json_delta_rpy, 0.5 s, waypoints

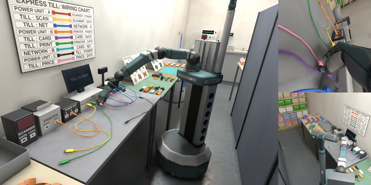R 851 -45 819, 19 -38 -91, 89 45 0, 16, tips 16 25 124, 15 68 126, 6 44 74. Base. Camera 1170 1051 1343, -46 -81 -36, -88 48 5

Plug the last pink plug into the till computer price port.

{"arm": {"position": {"x": 2.9, "y": 2.3, "z": -4.6}, "rotation": {"roll": 0.8, "pitch": 0.4, "yaw": -0.7}, "grip": 0.15, "thumb": {"thumb_x": -3.5, "thumb_y": 1.9, "thumb_z": -0.2}, "index": {"index_x": 0.0, "index_y": 0.5, "index_z": 0.2}, "middle": {"middle_x": 0.0, "middle_y": 0.0, "middle_z": 0.1}}}
